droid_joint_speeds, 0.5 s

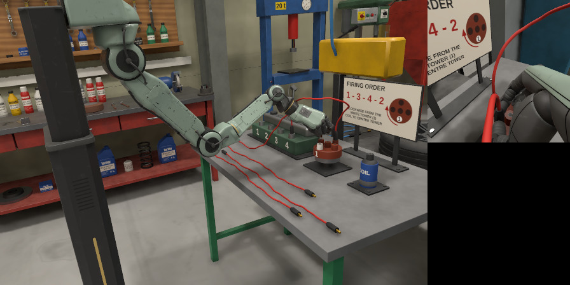R joints 0 33 85 -31 -77 86, 823 -93 144, 57 11 -81, 20 -98 1, 4, tips 20 39 129, 25 70 132, 8 54 76, -13 52 67. Torso joints 602. Base. Camera -150 -1023 575, 42 85 -32, 88 -47 -8

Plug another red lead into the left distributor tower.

[0.00, -0.02, -0.05, -0.01, 0.05, 0.04, 1.00, -0.002, -0.027, 0.017, -0.004, 0.022, 0.018, 0.000, 0.001, -0.003, 0.000, 0.002, -0.003, 0.000, 0.000, 0.000, 0.000]
